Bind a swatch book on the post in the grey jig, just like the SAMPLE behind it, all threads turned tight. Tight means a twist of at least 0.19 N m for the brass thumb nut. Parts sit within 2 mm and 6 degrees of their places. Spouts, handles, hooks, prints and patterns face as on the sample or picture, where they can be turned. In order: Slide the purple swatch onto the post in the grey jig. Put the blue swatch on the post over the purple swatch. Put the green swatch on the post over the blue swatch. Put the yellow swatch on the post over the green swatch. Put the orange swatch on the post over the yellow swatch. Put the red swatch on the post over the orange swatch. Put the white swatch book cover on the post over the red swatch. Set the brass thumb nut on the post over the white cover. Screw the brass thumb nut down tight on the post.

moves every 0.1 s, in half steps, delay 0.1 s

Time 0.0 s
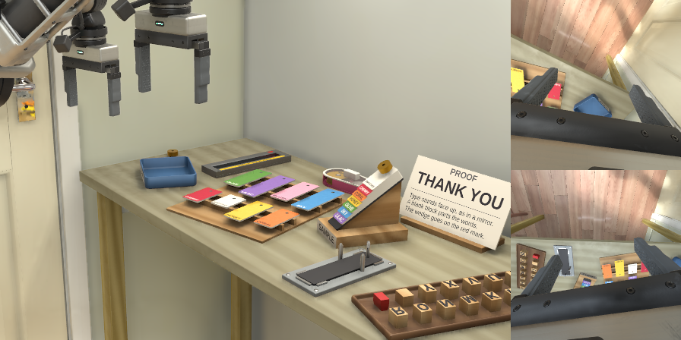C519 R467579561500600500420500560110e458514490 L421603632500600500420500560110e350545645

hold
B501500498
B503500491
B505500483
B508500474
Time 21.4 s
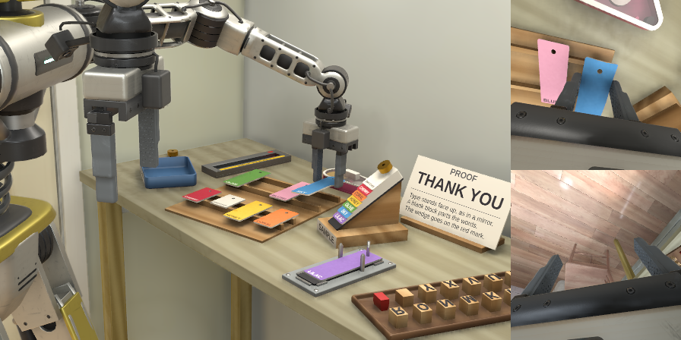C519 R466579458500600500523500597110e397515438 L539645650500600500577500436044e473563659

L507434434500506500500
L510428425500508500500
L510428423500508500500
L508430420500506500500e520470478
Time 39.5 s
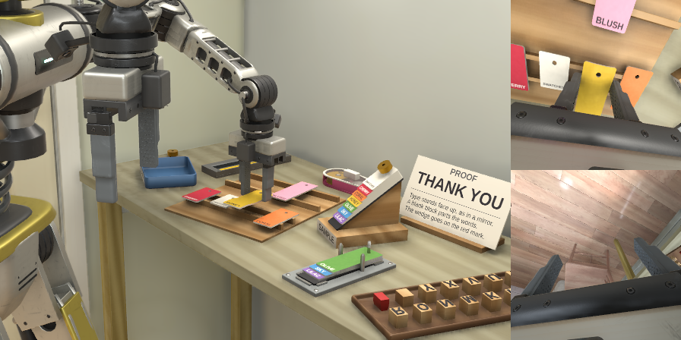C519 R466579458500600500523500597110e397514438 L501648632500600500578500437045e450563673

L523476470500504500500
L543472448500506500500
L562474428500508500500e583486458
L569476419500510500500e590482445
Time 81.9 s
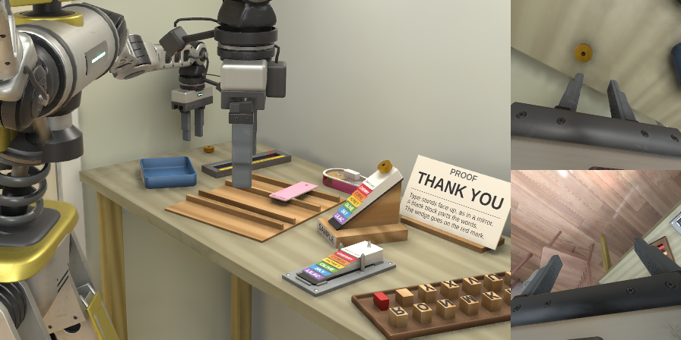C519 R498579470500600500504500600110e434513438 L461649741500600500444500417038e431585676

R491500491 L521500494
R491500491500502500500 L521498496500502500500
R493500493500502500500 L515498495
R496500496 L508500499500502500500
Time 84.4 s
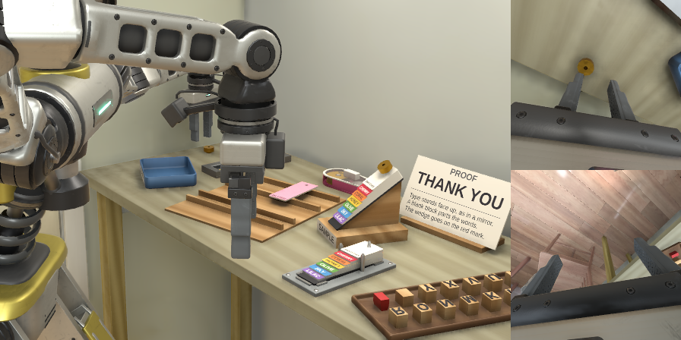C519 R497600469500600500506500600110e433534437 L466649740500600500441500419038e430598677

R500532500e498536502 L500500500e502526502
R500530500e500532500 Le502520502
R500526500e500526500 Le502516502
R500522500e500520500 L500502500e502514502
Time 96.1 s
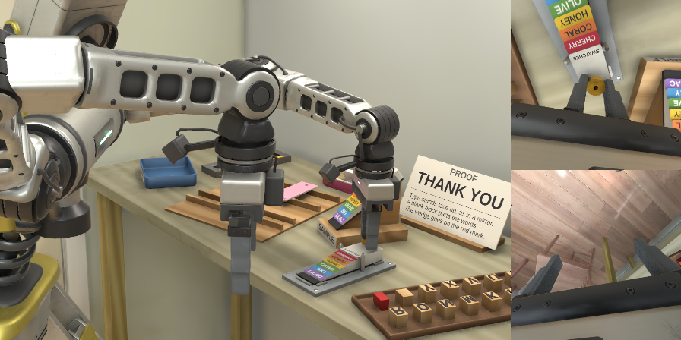C519 R497610469500600500506500600110e433545437 L551649577500600500500500600025e500587628

L500500500500602500500
L500500500500562500500e502496496
L500500500500522500500
hold
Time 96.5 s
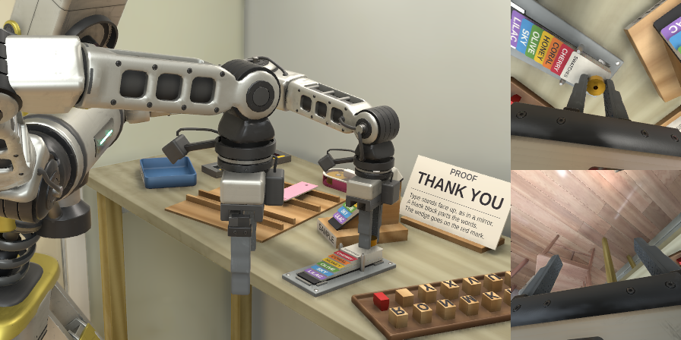C519 R497610469500600500506500600110e433545437 L551649577500600500555500583025e500588628

hold
L500500500500500500511
hold
hold
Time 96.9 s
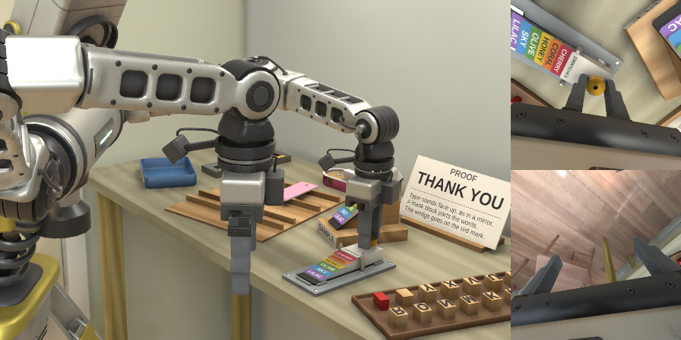C519 R497610469500600500506500600110e433545437 L551649577500600500556500583027e500587628

hold
L500500500500492500500
L500500500500454500500
L500500500500414500500
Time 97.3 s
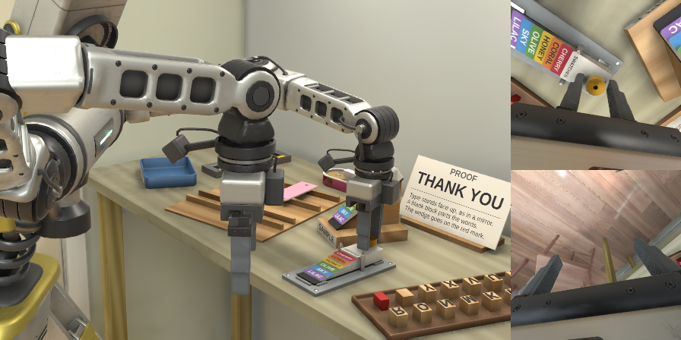C519 R497610469500600500506500600110e433545437 L551649578500600500554500584036e500587628

L500500500500394500500
L500500500500390500500
L500500500500392500500
L500500498500392500500e500490496
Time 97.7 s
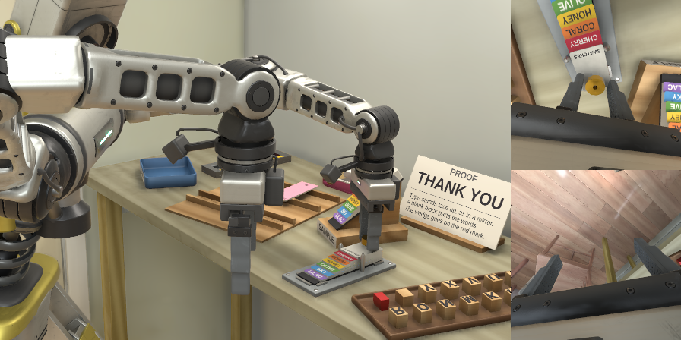C519 R497610469500600500506500600110e433545437 L551649578500600500474500596036e500587628

L500500498500390500500
L500498500500390500500
L500500502500392500500
L500500502500392500500
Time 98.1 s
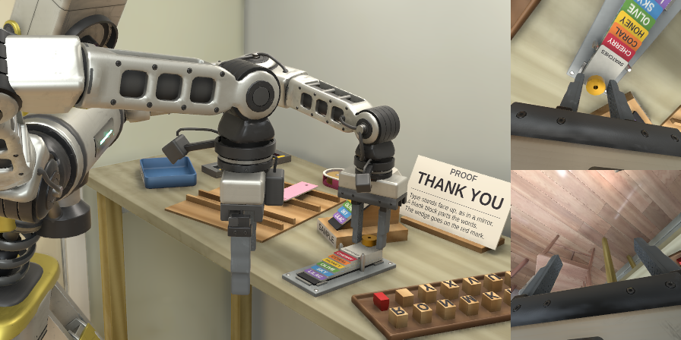C519 R497610469500600500506500600110e433545437 L551649577500600500411500546036e500585627

L500500500500390500500
L500500500500390500500
L500500500500392500500e500488496
L500500500500392500500
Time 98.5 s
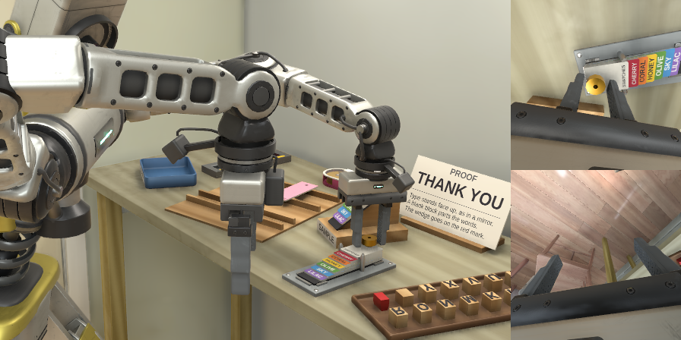C519 R497610469500600500506500600110e433545437 L551649577499600500406500465036e500585627

L500498498500390500500
L500500500500390500500
L500500500500392500500
L500500500502392500500
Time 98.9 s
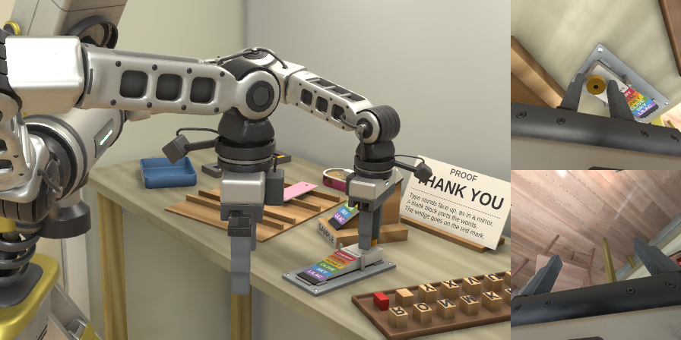C519 R497610469500600500506500600110e433546437 L551649577500600500462500407036e500583627

L500500500502392500500
L500500500500392500500
L500500500500390500500e498484496
L500500500500390500500
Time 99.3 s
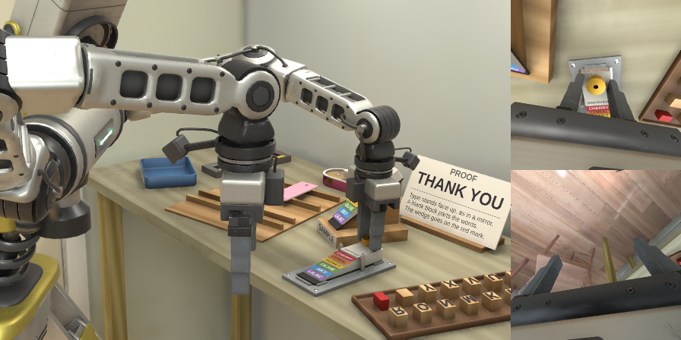C519 R497610469500600500506500600110e433546437 L551649577500600500542500409036e500582627

L500498498500392500500
L500500500500392500500
L500500500502390500500
L500500500502390500500
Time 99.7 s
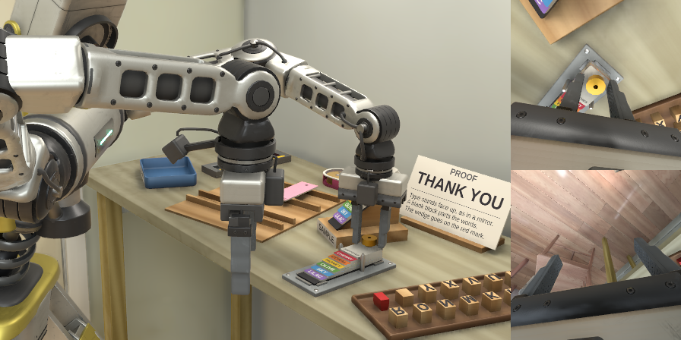C519 R497610469500600500506500600110e433545437 L551649577500600500595500470036e500579626

L500500500500392500500
L500500500500400500500
L500500500500436500500
hold
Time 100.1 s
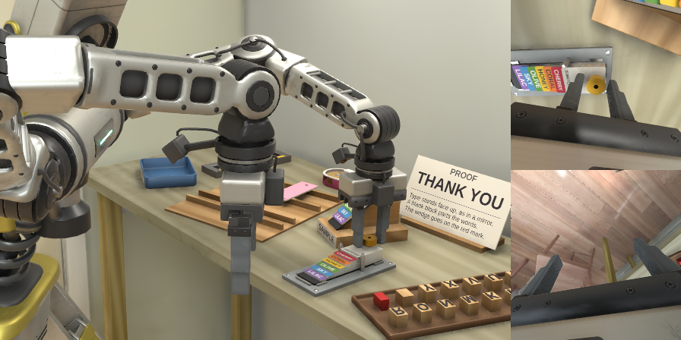C519 R497610469500600500506500600110e433545437 L551649577500600500590500544036e500577625

hold
L500500500500500500485
hold
hold
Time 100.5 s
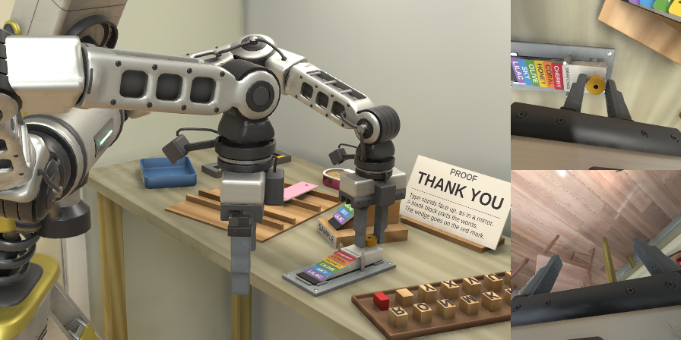C519 R497610469500600500506500600110e433545437 L552649577500600500588500548027e500577624

hold
L500500500500508500500
L500500500500548500492
L500500500500588500500
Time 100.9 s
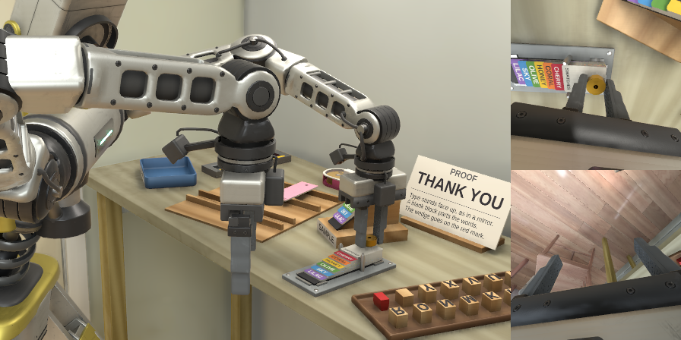C519 R497610469500600500506500600110e433545437 L552649577500600500591500542027e500577625

L500500500500606500500
L500500500500610500500
L500500500500610500500e500504502
L500500500500610500500
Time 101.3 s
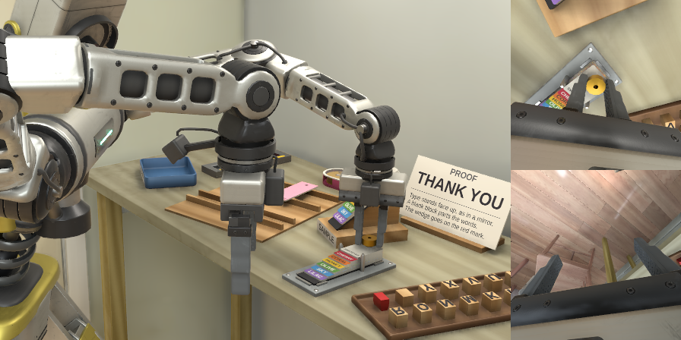C519 R497610469500600500506500600110e433545437 L552649577500600500593500464026e500579626

L500500500500610500500
L500500502500610500500
L500500500500610500500
L500500500500610500500
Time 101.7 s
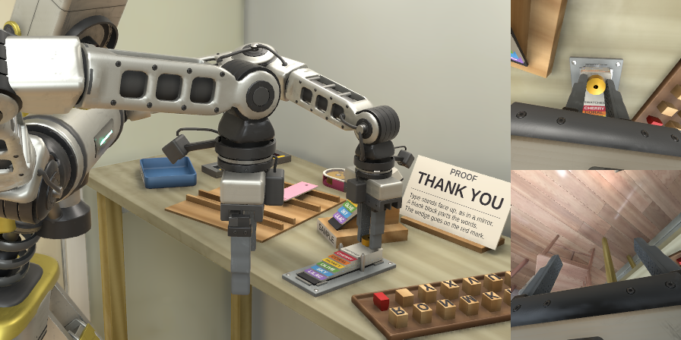C519 R497610469500600500506500600110e433546437 L552649577500600500545500411026e500581626

L500500500500610502500
L500500500500610502500
L500500500500610500500
L500500500500610500500e500500500
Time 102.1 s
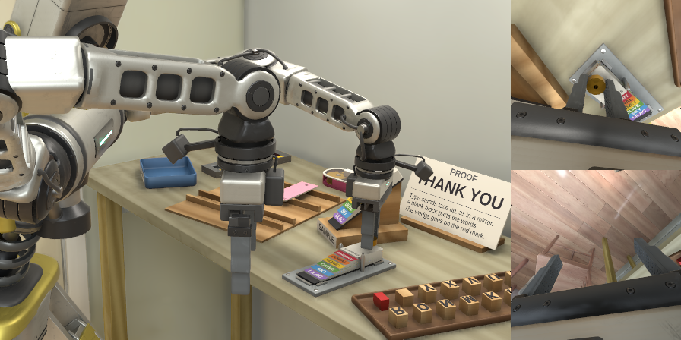C519 R497610469500600500506500600110e433546437 L552649577500600500455500411026e500583627

L500500500500610500500
L500500500500610500500
L500500500500610500500
L500500500500610500500
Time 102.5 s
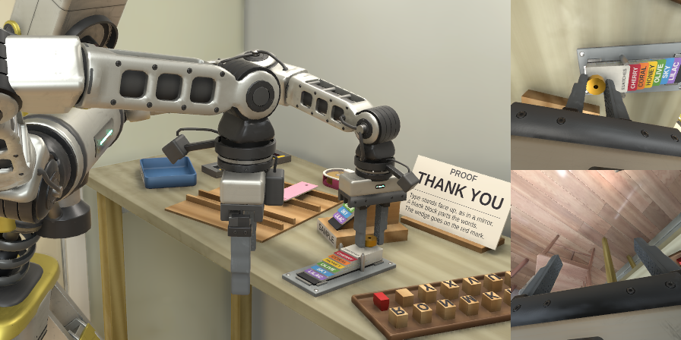C519 R497610469500600500506500600110e433545437 L552649577500600500403500474026e500584627

L500500500500610500500
L500500502500608500500
L500500500500608500500
L500500500500610500500
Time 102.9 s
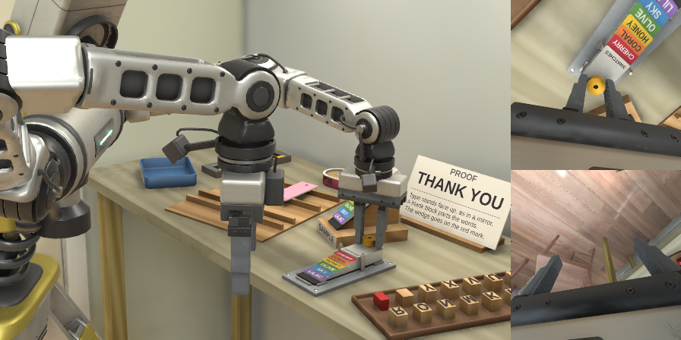C519 R497610469500600500506500600110e433545437 L551649577500600500416500553026e500586628

L500500500500612500500e500502500
L500500500500610500500
L500500500500610500500
L500500500500610500500
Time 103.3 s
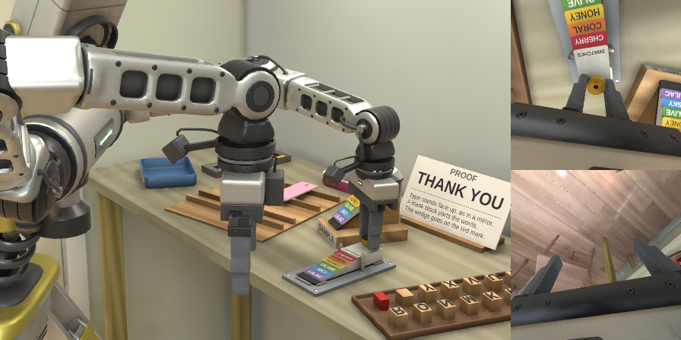C519 R497610469500600500506500600110e433546437 L552649577500600500483500599026e500587628

L500500500500610500500
L500500500500602500500
L500500500500564500500
hold
